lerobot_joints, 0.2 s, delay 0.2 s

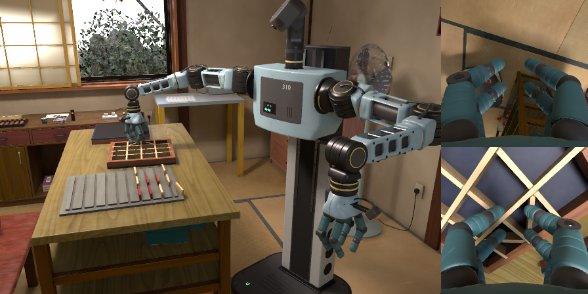R joints 96 91 -111 63 98 -79 44, 340 -667 53, -2 4 -100, 30 -95 -5, 24, tips 18 -20 131, 19 20 131, -19 21 131, -19 -20 131. L joints 56 85 -60 97 -96 87 4, 425 482 89, 0 5 -100, 99 -14 0, 24, tips 19 20 131, 19 -20 131, -19 -20 130, -19 21 131. Torso joints 618. Base. Camera 1133 915 587, -60 -74 -31, -77 63 0
{"right_j1.pos": 96.3, "right_j2.pos": 90.8, "right_j3.pos": -110.7, "right_j4.pos": 63.1, "right_j5.pos": 98.4, "right_j6.pos": -79.0, "right_j7.pos": 43.9, "right_grip.pos": 21, "right_thumb_x.pos": 18.3, "right_thumb_y.pos": -20.2, "right_thumb_z.pos": 130.8, "right_index_x.pos": 18.6, "right_index_y.pos": 19.5, "right_index_z.pos": 131.5, "right_middle_x.pos": -18.6, "right_middle_y.pos": 20.5, "right_middle_z.pos": 131.4, "right_ring_x.pos": -18.6, "right_ring_y.pos": -20.2, "right_ring_z.pos": 130.7, "left_j1.pos": 56.1, "left_j2.pos": 84.7, "left_j3.pos": -60.2, "left_j4.pos": 97.3, "left_j5.pos": -96.3, "left_j6.pos": 86.7, "left_j7.pos": 3.8, "left_grip.pos": 22, "left_thumb_x.pos": 18.7, "left_thumb_y.pos": 20.3, "left_thumb_z.pos": 130.9, "left_index_x.pos": 18.6, "left_index_y.pos": -20.1, "left_index_z.pos": 131.1, "left_middle_x.pos": -18.6, "left_middle_y.pos": -19.8, "left_middle_z.pos": 130.5, "left_ring_x.pos": -18.6, "left_ring_y.pos": 20.5, "left_ring_z.pos": 130.6, "t1.pos": 618.4, "forward.pos": 0.0, "left.pos": 0.0, "turn_left.pos": 0.0}

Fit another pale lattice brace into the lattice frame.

{"right_j1.pos": 96.5, "right_j2.pos": 90.6, "right_j3.pos": -107.9, "right_j4.pos": 76.8, "right_j5.pos": 94.1, "right_j6.pos": -80.3, "right_j7.pos": 47.9, "right_grip.pos": 22, "right_thumb_x.pos": 18.3, "right_thumb_y.pos": -19.9, "right_thumb_z.pos": 130.6, "right_index_x.pos": 18.6, "right_index_y.pos": 20.1, "right_index_z.pos": 131.2, "right_middle_x.pos": -18.6, "right_middle_y.pos": 20.6, "right_middle_z.pos": 131.1, "right_ring_x.pos": -18.6, "right_ring_y.pos": -20.1, "right_ring_z.pos": 130.6, "left_j1.pos": 56.1, "left_j2.pos": 84.7, "left_j3.pos": -60.3, "left_j4.pos": 97.3, "left_j5.pos": -96.4, "left_j6.pos": 86.6, "left_j7.pos": 3.8, "left_grip.pos": 22, "left_thumb_x.pos": 18.7, "left_thumb_y.pos": 20.5, "left_thumb_z.pos": 130.5, "left_index_x.pos": 18.6, "left_index_y.pos": -21.1, "left_index_z.pos": 131.1, "left_middle_x.pos": -18.6, "left_middle_y.pos": -19.9, "left_middle_z.pos": 130.5, "left_ring_x.pos": -18.6, "left_ring_y.pos": 20.6, "left_ring_z.pos": 130.6, "t1.pos": 618.6, "forward.pos": 0.0, "left.pos": 0.0, "turn_left.pos": 0.0}
